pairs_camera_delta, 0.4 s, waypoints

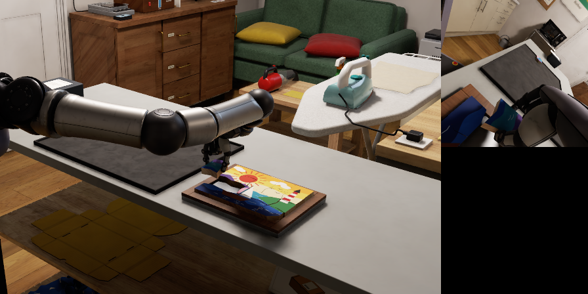R -14 44 1455, -11 94 31, -79 -27 55, 23, tips 12 13 104, 12 61 105, 6 37 53, -9 36 47. Base. Camera 1522, 3 -92 -39

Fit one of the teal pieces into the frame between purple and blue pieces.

position x=+10 y=+15 z=+1 rotation rx=+0.2 ry=-0.6 rz=-0.8 grip=-15 thumb thumb_x=+0 thumb_y=+12 thumb_z=-2 index index_x=+2 index_y=-12 index_z=-2 middle middle_x=+0 middle_y=+0 middle_z=+0 ring ring_x=+0 ring_y=+0 ring_z=+0 | base forward=+0 left=+0 turn_left=+0.0
